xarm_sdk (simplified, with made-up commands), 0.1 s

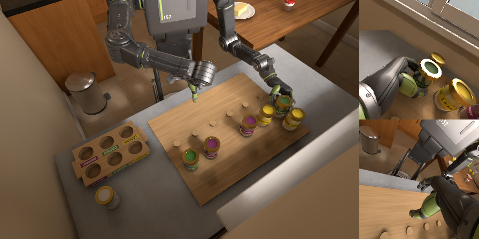R 432 -16 1002, 0 0 -100, -99 11 0, 68, tips 15 5 125, 24 88 126, 7 88 125, -10 40 66, -22 39 59. L 530 356 895, 78 -38 -49, -44 -90 0, 54, tips 15 -12 125, 24 -81 126, 6 -81 126, -10 -40 66, -21 -39 59. Base. Camera 979 -170 1650, -55 9 -83, 22 97 -4
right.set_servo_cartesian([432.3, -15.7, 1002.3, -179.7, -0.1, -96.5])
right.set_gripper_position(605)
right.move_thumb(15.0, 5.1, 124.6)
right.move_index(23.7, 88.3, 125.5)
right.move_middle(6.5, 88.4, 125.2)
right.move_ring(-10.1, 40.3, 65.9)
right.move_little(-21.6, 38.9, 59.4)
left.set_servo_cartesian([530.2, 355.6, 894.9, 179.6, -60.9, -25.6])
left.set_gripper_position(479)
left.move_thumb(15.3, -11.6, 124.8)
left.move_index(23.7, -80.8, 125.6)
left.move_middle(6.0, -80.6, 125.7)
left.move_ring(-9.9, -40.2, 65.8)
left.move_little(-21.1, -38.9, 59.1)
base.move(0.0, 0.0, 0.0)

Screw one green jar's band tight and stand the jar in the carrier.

right.set_servo_cartesian([432.5, -16.1, 1002.2, -179.8, -0.1, -96.5])
right.set_gripper_position(607)
right.move_index(23.6, 88.2, 125.5)
right.move_middle(6.5, 88.4, 125.3)
right.move_little(-21.4, 38.8, 59.4)
left.set_servo_cartesian([530.6, 354.9, 894.5, 179.5, -60.8, -25.6])
left.set_gripper_position(335)
left.move_thumb(16.3, -26.6, 122.8)
left.move_index(22.7, -73.7, 124.7)
left.move_middle(6.0, -73.6, 123.7)
left.move_ring(-9.9, -39.9, 63.3)
left.move_little(-20.1, -38.9, 56.1)
